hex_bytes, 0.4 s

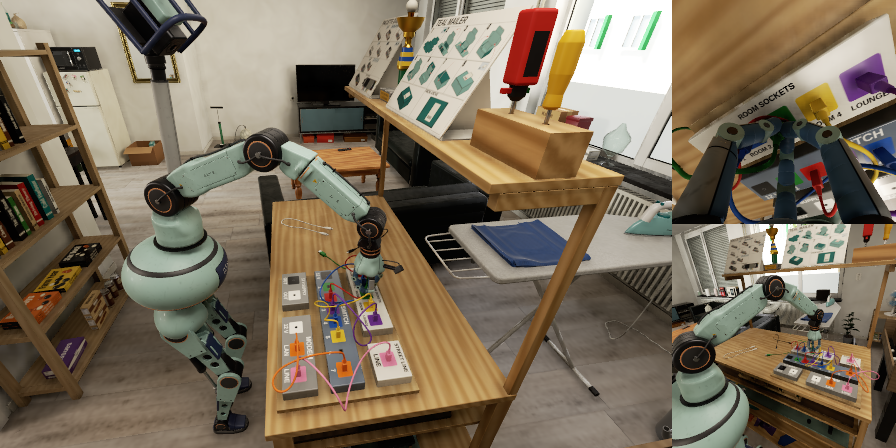R 105 687 768, 1 100 4, -81 3 -59, 1, tips 0 -11 145, 2 2 142, -8 9 144. Base. Camera 1580, 0 50 87, 100 0 0

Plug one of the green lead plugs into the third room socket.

8007FE845800800800D8480081A7F37F37F37E681A7F47D9800800800
